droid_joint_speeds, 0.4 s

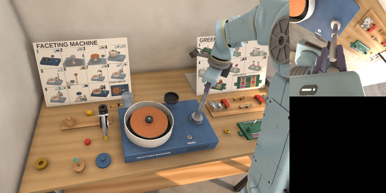R joints 66 14 -39 111 -8 68 96, 1 -408 264, 0 -1 -100, -68 -73 1, 25. Torso joints 477. Base. Camera 344 29 690, -16 -69 -71, -98 19 4

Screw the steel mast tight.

[0.23, -0.04, 0.35, -0.01, -0.10, -0.01, -1.85, 0.65, 0.000, 0.000, 0.000, 0.000]
